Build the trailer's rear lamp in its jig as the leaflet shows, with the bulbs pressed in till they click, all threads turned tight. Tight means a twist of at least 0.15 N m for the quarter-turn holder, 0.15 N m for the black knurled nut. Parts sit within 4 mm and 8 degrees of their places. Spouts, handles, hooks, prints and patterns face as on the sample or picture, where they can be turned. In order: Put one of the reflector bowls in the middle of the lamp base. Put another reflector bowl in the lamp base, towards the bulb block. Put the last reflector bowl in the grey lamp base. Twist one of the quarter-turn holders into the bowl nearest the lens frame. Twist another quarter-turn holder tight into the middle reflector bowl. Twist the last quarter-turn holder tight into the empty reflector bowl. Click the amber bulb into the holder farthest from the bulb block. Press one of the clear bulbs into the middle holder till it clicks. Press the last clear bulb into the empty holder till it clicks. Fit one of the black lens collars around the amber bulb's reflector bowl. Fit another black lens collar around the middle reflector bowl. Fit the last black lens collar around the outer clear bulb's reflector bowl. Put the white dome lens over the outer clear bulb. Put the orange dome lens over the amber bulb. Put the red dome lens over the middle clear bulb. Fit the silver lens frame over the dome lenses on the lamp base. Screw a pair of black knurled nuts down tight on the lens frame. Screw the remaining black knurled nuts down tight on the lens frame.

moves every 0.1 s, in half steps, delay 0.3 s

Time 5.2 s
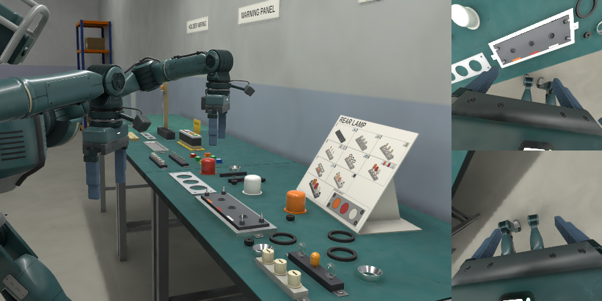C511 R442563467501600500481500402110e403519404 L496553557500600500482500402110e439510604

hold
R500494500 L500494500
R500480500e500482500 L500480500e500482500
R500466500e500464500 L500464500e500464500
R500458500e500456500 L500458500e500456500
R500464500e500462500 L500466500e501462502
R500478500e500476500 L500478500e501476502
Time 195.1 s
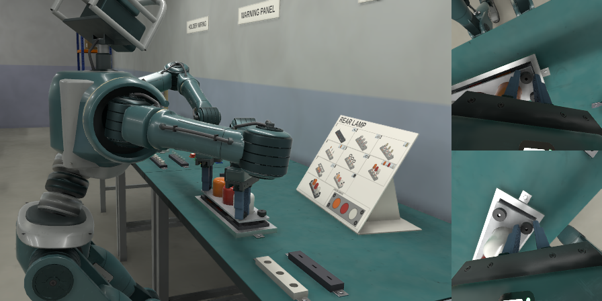C511 R513593519501600500468501405027e519537444 L489594580500600500510500600027e458510643

R500500500500376500500 L500500500500376500500
R500500500500376500500 L500500500500378500500e501490494
R500500500500378500500e501492502 L500500500500378500500
R500500500500400500489 L499500498500400500489
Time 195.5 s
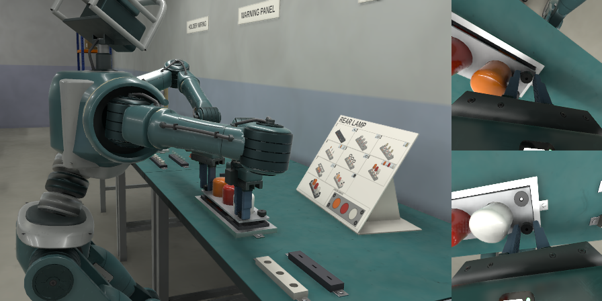C511 R513593519501600500554499416027e519536444 L489594580500600500428500569027e458509642

R500498500500446500500 L500500500500446500500
R500500500 L500500500
hold
R500500500500524500500 L500500500500524500500
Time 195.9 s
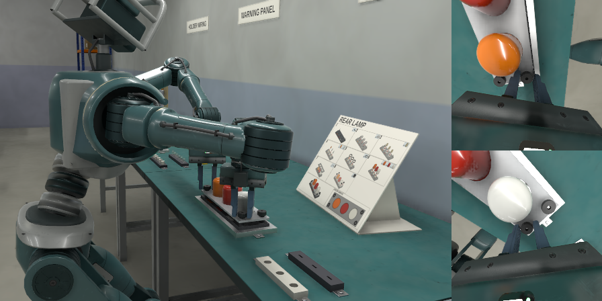C511 R513593519501600500599499484026e519535444 L488594580500600500400500493024e458507641

R500500500500570500500 L500500500500570500500
R500500500500606500490 L500500500500606500490
R500500500500622500500e500500500 L500500500500620500500e500506503
R500500500500624500500 L500500500500624500500
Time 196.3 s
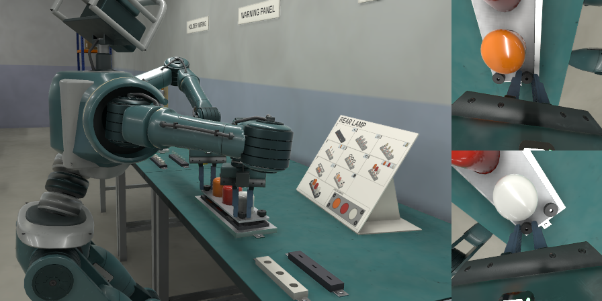C511 R513593519501600500599499485022e519535444 L488594580500600500400500492021e458507641

R500500500500624500500 L501500502500624500500
R500500500500624500500 L501500502500624500500e500506503
R500500500500624500500 L501500502500624500500
R500500500500624500500 L501500502500624500500
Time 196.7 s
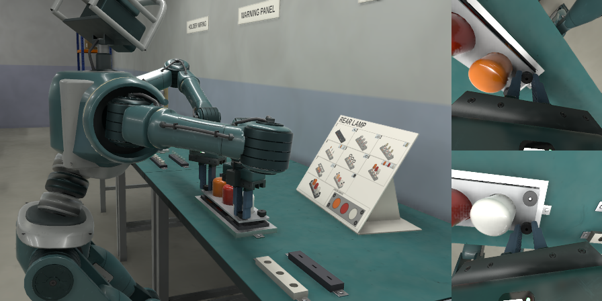C511 R513593519501600500557500418021e519535444 L489594580500600500426500567021e458509642

R499500498500624500500e500502500 L501500502500624500500e500506503
R499500498500622500500 L501500502500622500500
R500500500500622500500 L501500502500622500500
R500500500500624500500 L501500502500624500500e500502500
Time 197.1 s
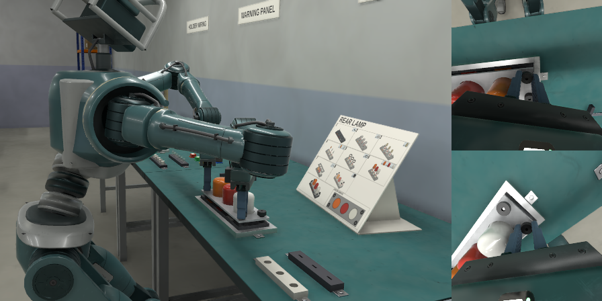C511 R513593519501600500470500404021e519537444 L489594580500600500507500600021e458510643

R500500500500622500500 L501500502500622500500
R500500500500622500500e500502500 L501500502500622500500
R500500500500624500500 L501500502500624500500
R500500500500622500500 L501500502500624500500e498504504
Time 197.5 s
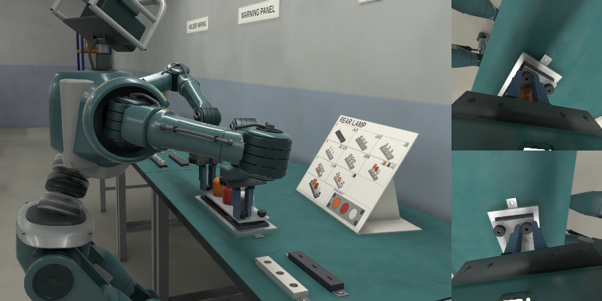C511 R513593519501600500407501463021e519538444 L489594580500600500582500557021e458511643

R500500500500622500500 L501500502500622500500
R500500500500624500500 L501500502500624500500
R500500500500624500500e500502500 L501500502500622500500e500500500
R500500500500622500500 L501500502500622500500
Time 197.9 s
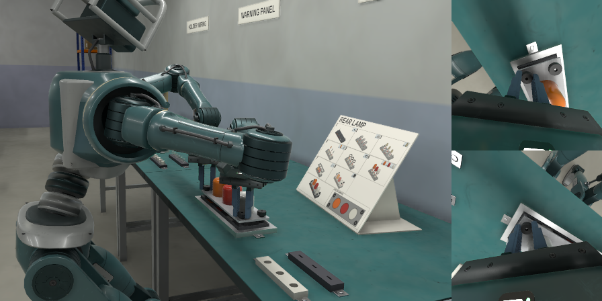C511 R513593519501600500413501549021e519539444 L489594580500600500596500472021e458513644

R500500500500622500500 L501500502500622500500
R500500500500624500500 L501500502500624500500e500502500
R500500500500624500500 L500500500500624500500
R500500500500622500500 L500500500500624500500
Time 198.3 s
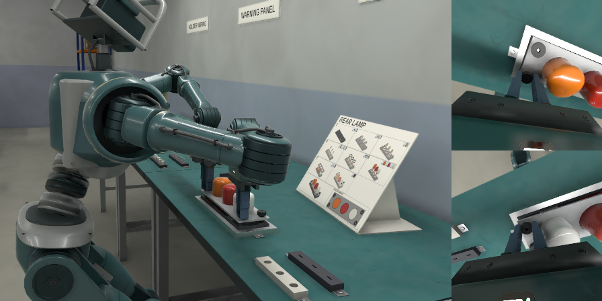C511 R513593519501600500484501599021e519540444 L488594580500600500539500408021e458513644

R500500500500622500500e499502498 L500500500500622500500e498502501
R500500500500600500500 L500500500500600500500
R500500500500554500500 L500500500500554500500
hold
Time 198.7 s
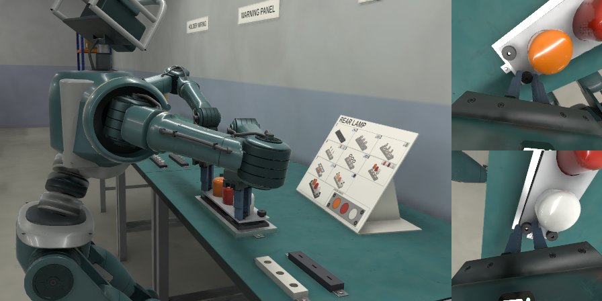C511 R513593519501600500567500574021e518542444 L488594580500600500451500413021e458514644

R500500500500502500500 L500500500500502500500
hold
hold
R500500500500500500510 L500500500500500500510
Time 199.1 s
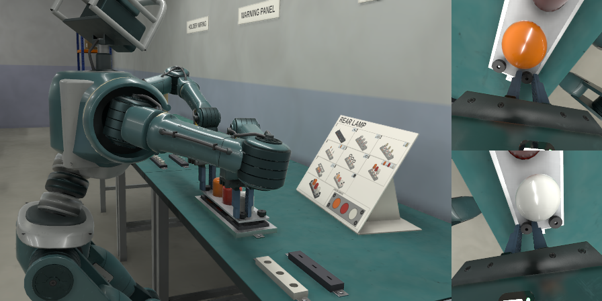C511 R513593519501600500593499537021e518542444 L488594580500600500418500443021e457515644

R500500500500500500506 L500500500500500500506
hold
hold
R500500500500478500500 L500500500500478500500
R500500500500430500500 L500500500500436500500
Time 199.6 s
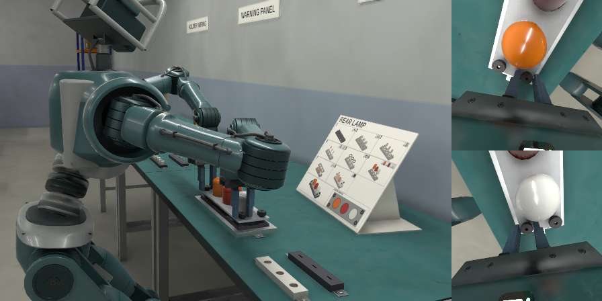C511 R513593519501600500593499536028e518542444 L488594580500600500417500444027e457515644

R500500500500392500500 L500500500500400500500e502494496
R500500500500380500500 L502500499500388500500
R500500500500378500500 L502500499500386500500
R498500501500376500500e502490496 L500500500500384500500
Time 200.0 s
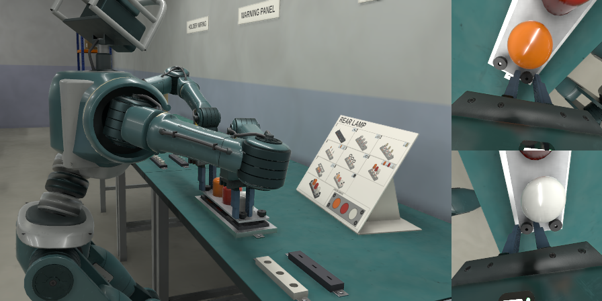C511 R513593519501600500583499556027e518542444 L488594580500600500431500428027e457515644

R498500501500376500500 L500500500500384500500
R500500500500376500500 L500500500500386500500e498492501
R500500500501376502500 L500500500500386500500
R500500500500378500500 L500500500500386500500
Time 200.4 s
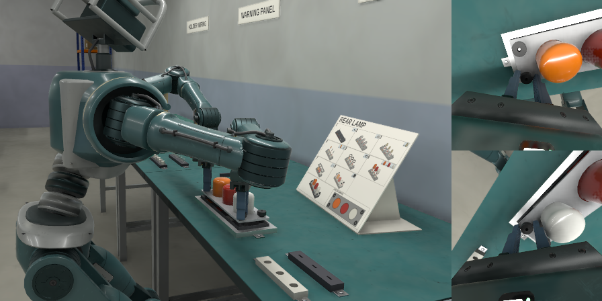C511 R513593519501600500510500600027e519541444 L489594580500600500506500400027e458514644

R500500500500376500500 L500500500500384500500e498494501
R500500500500378500500 L501500502500386500500
R502500499500378500500e501488494 L501500502500386500500
R500500500500378500500 L500500500500386500500
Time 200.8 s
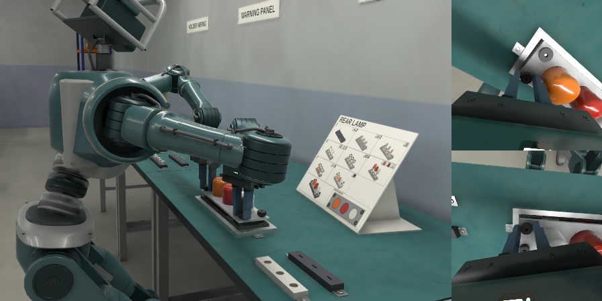C511 R513593519501600500436500577027e519540444 L489594580500600500571500429027e458513644

R500500500500376500500 L500500500500386500500
R500500500500376500500 L500500500500386500500e500492497
R500498500500376500500 L500500500502386499500
R500498500500376500500 L498498501502386499500
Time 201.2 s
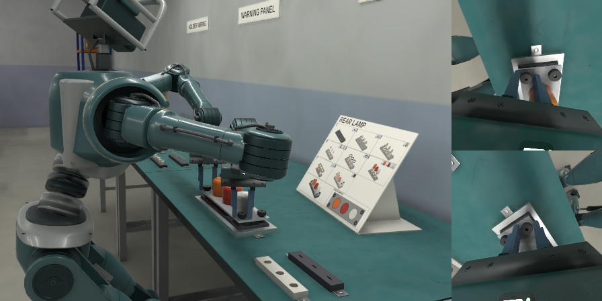C511 R513593519501600500401501488027e519538444 L489594580500600500599500515027e458512643

R500500500500376500500 L498500501500384500500
R500502500500378500500e500490497 L500500500499384498500e499492498
R500500500500376500500 L499500498500384500500
R500500500500376500500 L499500498500386500500
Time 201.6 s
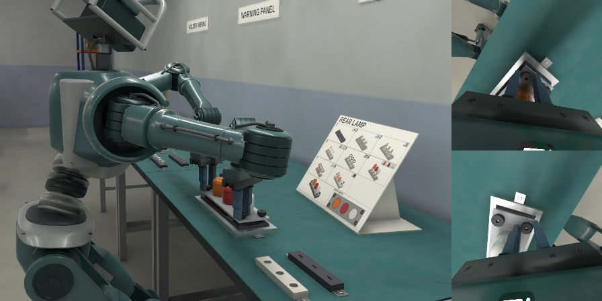C511 R513593519501600500448501415027e519537444 L489594580500600500556500583027e458511643

R500500500498378501500 L500500500500388500500e500492497
R500500500498378501500 L500500500500386500500
R500500500500378500500 L500500500500386500500
R500500500500376500500e500492500 L500500500500384500500e499492498
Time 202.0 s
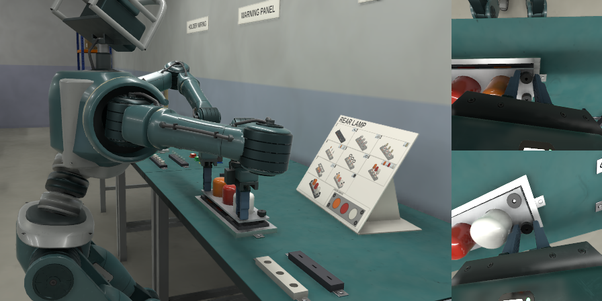C511 R513593519501600500534500406027e519536444 L488594580500600500475500597027e458510643

R500500500500398500500 L500500500500384500500
R500500500500446500500 L500500500500386500500
R500500500500484500489 L500500500500408500489
L500500500500450500500e500492497
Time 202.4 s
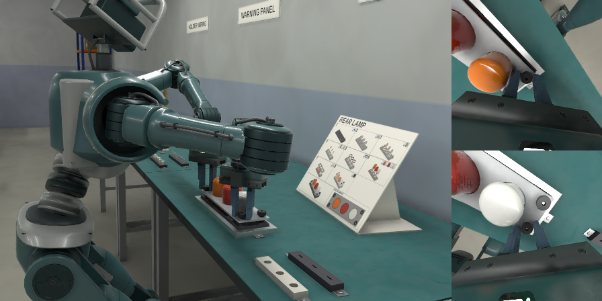C511 R513593518501600500595499468027e519535444 L488594580500600500412500547027e458509642

R500500500
hold
R500500500500522500500 L500500500500522500500
R500500500500566500490 L500500500500564500500
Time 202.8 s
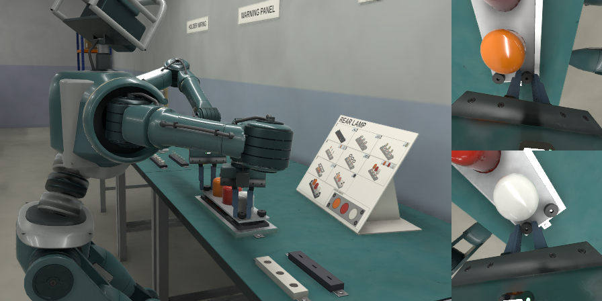C511 R513593519501600500600499491022e519535444 L489594580500600500401500486022e458507642

R500500500500600500500 L500500500500600500490
R500500500500612500500 L500500500500612500500e498504504
R500500500500614500500e500500500 L500500500500614500500
R500500500500614500500 L500500500500614500500
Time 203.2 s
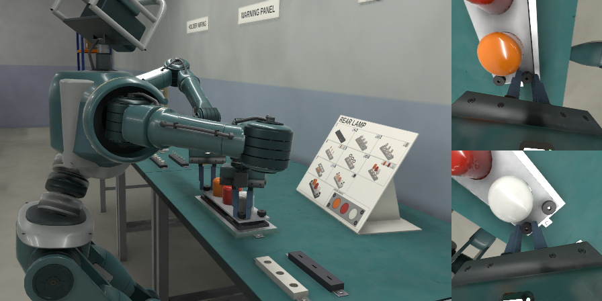C511 R513593519501600500596499471021e519535444 L489594580500600500400500505021e458508642

R500500500500614500500 L500500500500614500500
R500500500500614500500 L500500500500614500500
R500500500500614500500 L500500500500614500500e500502500
R500500500500616500500e500500500 L498500501500614500500
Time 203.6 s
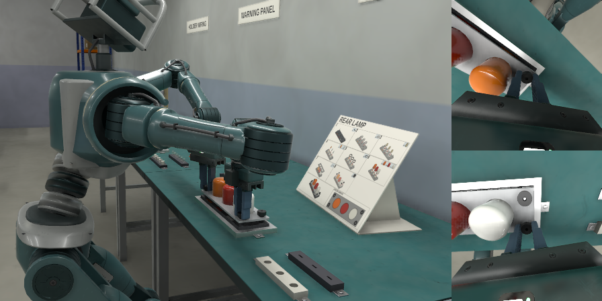C511 R513593519501600500544500410021e519536444 L489594580500600500436500577021e458509642

R499500498500616500500 L500500503500614500500
R499500498500614500500 L500500503500614500500
R499500498500614500500 L501500502500614500500
R499500498500614500500 L501500502500614500500e500502500
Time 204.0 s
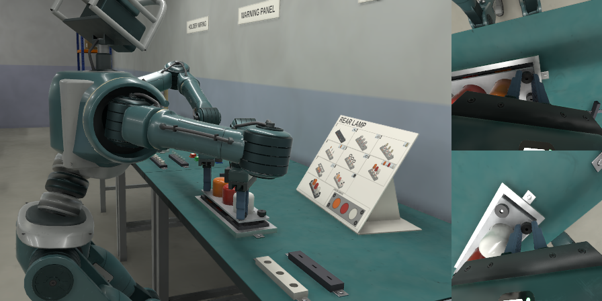C511 R513593519501600500463500407021e519537444 L489594580500600499513500599021e458510643

R499500498500612500500 L501500502502612499500
R499500498500616500500e500500503 L501500502502614499500
R499500498500616500500 L501500502500616500500
R499500498500614500500 L501500502500614500500
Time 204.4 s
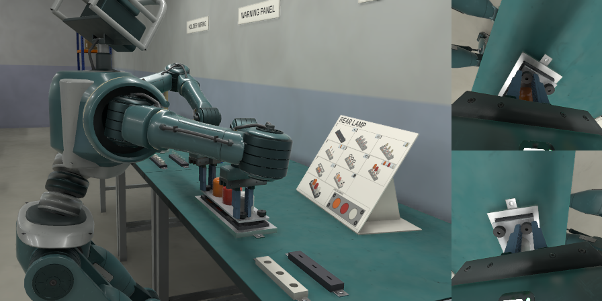C511 R513593519501600500406501465021e519538444 L489594580500600500582500557021e458512643

R499500498500614500500 L501500502502614499500e500500500
R497500500500614500500 L501500502502614499500
R498500501500614500500 L501500502500614500500
R498500501500616500500e500500500 L501500502500614500500e500502500
